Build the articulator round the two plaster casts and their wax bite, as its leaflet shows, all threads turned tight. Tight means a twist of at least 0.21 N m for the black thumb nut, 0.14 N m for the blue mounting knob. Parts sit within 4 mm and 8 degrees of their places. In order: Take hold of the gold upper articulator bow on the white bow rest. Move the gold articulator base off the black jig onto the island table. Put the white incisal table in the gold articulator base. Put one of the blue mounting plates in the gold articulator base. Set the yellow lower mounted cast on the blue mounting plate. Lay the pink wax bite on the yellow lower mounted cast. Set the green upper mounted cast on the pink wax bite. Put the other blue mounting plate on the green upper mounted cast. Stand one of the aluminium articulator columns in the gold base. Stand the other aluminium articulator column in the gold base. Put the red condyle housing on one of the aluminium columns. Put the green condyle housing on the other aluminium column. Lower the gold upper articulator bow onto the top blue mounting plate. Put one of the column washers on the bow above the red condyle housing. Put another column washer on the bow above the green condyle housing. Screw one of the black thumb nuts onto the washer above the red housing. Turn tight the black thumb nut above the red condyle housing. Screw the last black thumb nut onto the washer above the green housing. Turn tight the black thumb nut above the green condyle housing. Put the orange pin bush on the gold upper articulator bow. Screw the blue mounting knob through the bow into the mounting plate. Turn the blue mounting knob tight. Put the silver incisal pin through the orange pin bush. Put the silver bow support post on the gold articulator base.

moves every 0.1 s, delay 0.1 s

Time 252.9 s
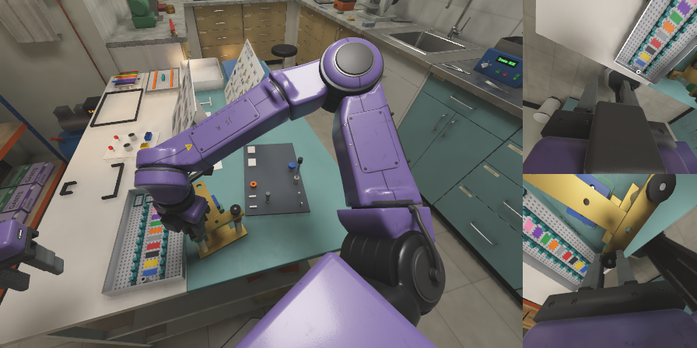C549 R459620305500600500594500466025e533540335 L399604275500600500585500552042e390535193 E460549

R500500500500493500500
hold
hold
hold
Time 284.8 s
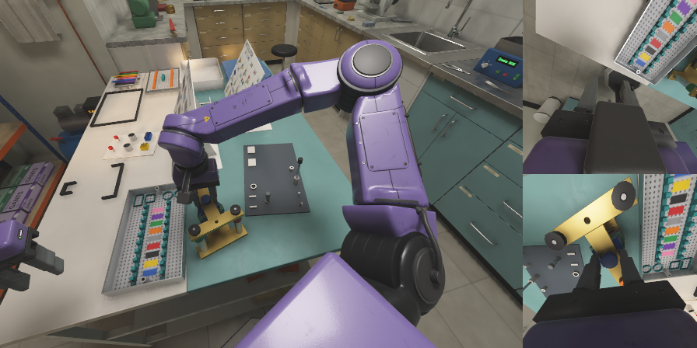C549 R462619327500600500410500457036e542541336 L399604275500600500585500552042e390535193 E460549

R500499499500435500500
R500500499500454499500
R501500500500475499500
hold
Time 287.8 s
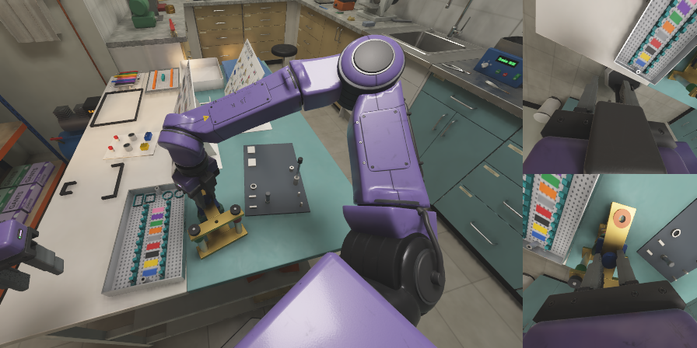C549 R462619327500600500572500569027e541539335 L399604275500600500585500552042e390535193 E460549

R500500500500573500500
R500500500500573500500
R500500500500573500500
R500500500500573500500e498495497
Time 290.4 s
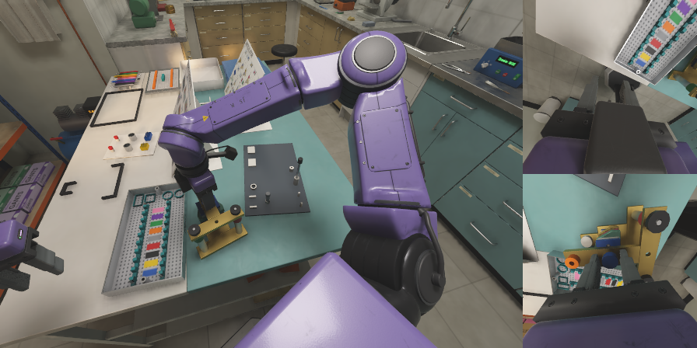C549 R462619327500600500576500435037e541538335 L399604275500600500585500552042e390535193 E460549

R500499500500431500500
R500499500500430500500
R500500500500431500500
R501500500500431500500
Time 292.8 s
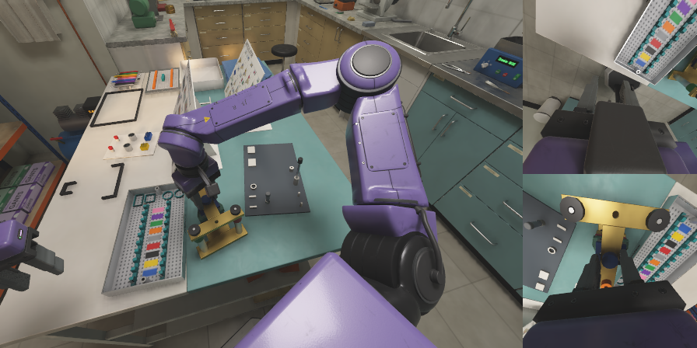C549 R462619327500600500445500416037e542541337 L399604275500600500585500552042e390535193 E460549

hold
hold
hold
R500500500500501500482
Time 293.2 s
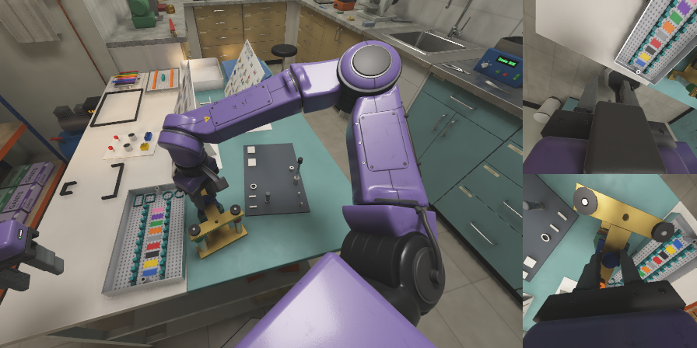C549 R462619327500600500452500412037e542541337 L399604275500600500585500552042e390535193 E460549

hold
hold
hold
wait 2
R500500500500523500500e500497498
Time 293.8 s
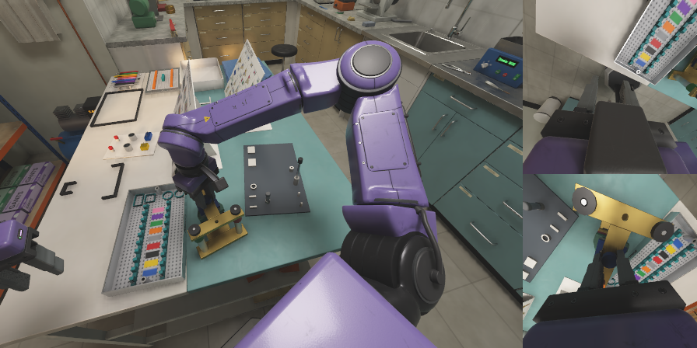C549 R462619327500600500451500413027e542541337 L399604275500600500585500552042e390535193 E460549

R501500500500547500500
R500500500500567500500
R500500500500572500500
R500500500500573500500
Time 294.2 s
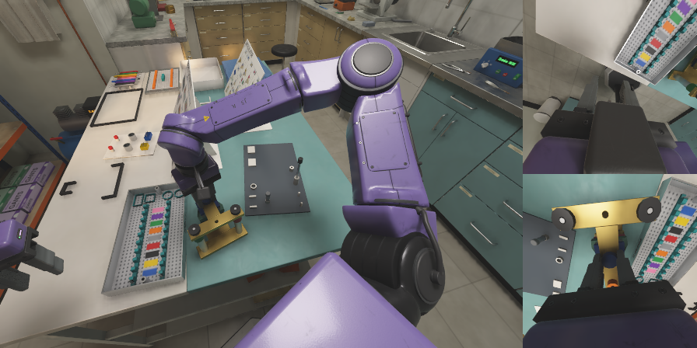C549 R462619327500600500409500459027e542540336 L399604275500600500585500552042e390535193 E460549

R500500500500573500500
R500500500500573500500
R500500500500573500500
R500500500500573500500
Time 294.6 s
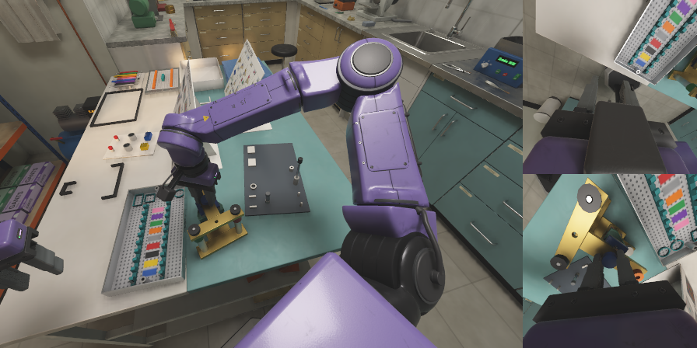C549 R462619327500600500409500542027e541540336 L399604275500600500585500552042e390535193 E460549

R500500500500573500500
R500500500500573500500e500496498
R500500500500573500500
R500500500501573500500
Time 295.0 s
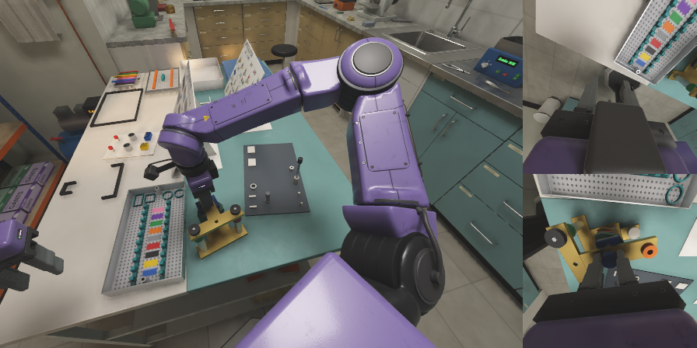C549 R462619327500600500473500596027e541539336 L399604275500600500585500552042e390535193 E460549

R500500500500573500500
R500500500500573500500
R500500500500573500500
R500500500500573500500
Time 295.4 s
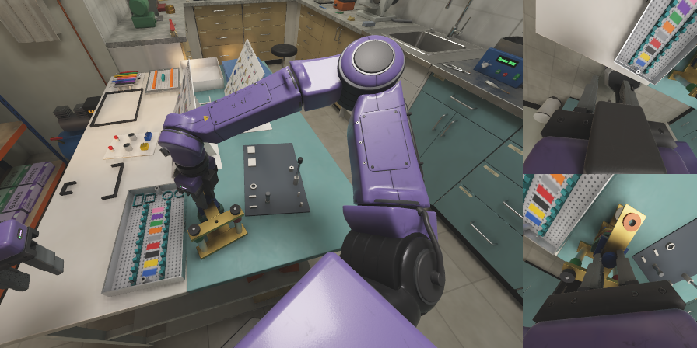C549 R462619327500600500555500583027e541539335 L399604275500600500585500552042e390535193 E460549

R500500500500573500500
R500500500500573500500
R500500501500573500500
R500500501500573500500
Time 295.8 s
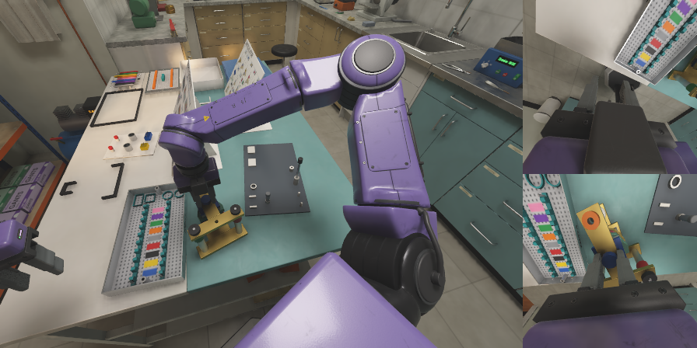C549 R462619327500600500599500512027e541538335 L399604275500600500585500552042e390535193 E460549

R500500501500573500500
R500500501500573500500e498495497
R500500501500573500500
R500500500500573500500
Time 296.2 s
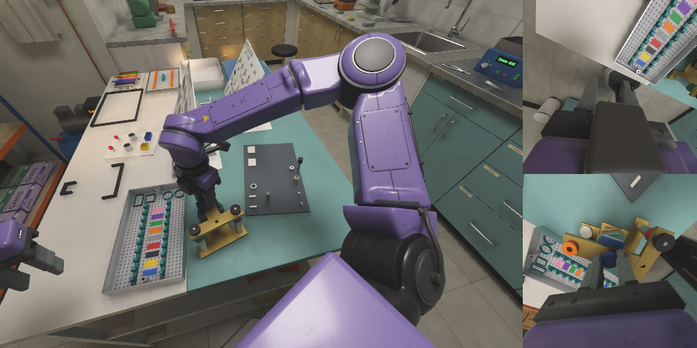C549 R462619327500600500574500433027e541537335 L399604275500600500585500552042e390535193 E460549

R500500500500570500500
R500500500500556500500
R501500500500539500500
R501500500500521500500
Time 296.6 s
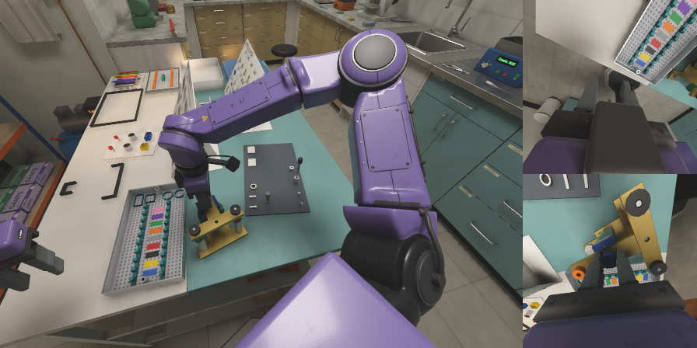C549 R462619327500600500513500401027e541537334 L399604275500600500585500552042e390535193 E460549

hold
hold
hold
R501500500500500500510
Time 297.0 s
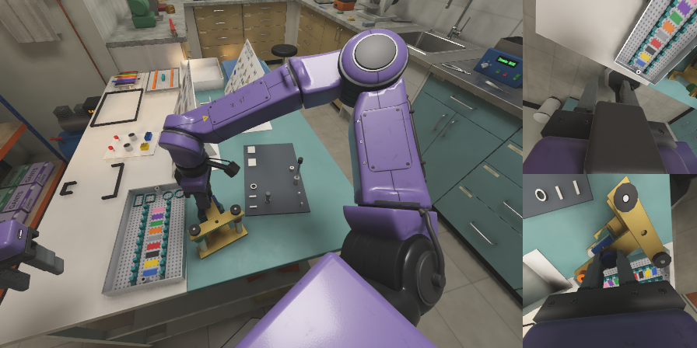C549 R462619327500600500505500400027e541536334 L399604275500600500585500552042e390535193 E460549

hold
hold
hold
R499500500500496500500
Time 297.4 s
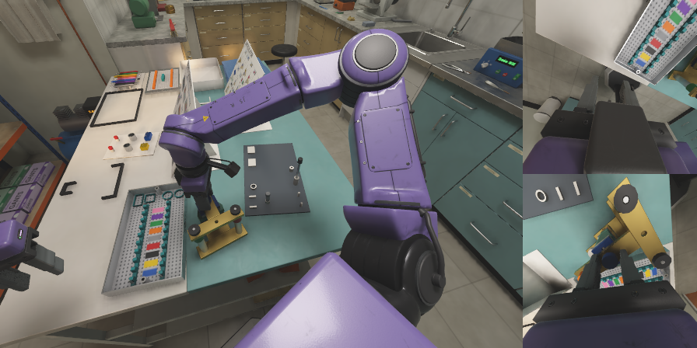C549 R462619327500600500505500400037e541537334 L399604275500600500585500552042e390535193 E460549

R499500500500477500500
R500500500500454500500
R500500500500437500500
R501500500500430500500
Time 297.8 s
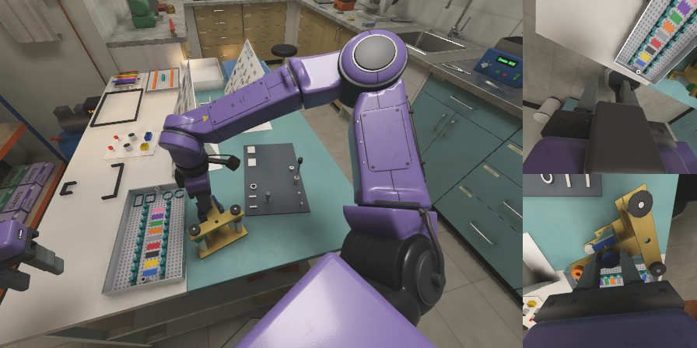C549 R462619327500600500545500411037e541537334 L399604275500600500585500552042e390535193 E460549

R500500500500429500500
R500500500500428500500
R500500500500429500500
R500500500500429500500
